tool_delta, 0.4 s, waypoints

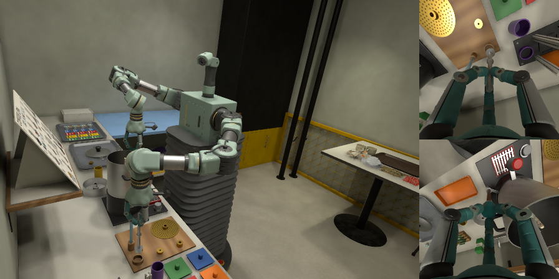R -309 536 1186, 0 100 0, -34 0 -94, 24, tips 0 -20 147, 16 10 147, -18 11 147. L -177 619 747, 0 100 0, 65 0 -76, 4, tips 0 11 145, 8 -5 146, -8 -5 146. Base. Camera 1573, 4 35 94, 99 -12 0

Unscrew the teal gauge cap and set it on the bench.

R500500495501500486495t500502499i501497500m504496498 L500500500500500500496t499488493i487507492m515510490 B500500500
